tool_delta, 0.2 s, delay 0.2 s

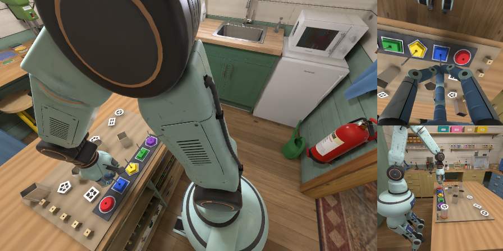R -292 538 183, -1 100 1, -69 0 -73, 0, tips 0 -7 146, 8 5 147, -7 4 146. Base. Camera 669, 0 78 62, 100 0 0

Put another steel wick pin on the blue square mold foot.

R500500511500500500499t500503498i495497497m504498497 B500500500
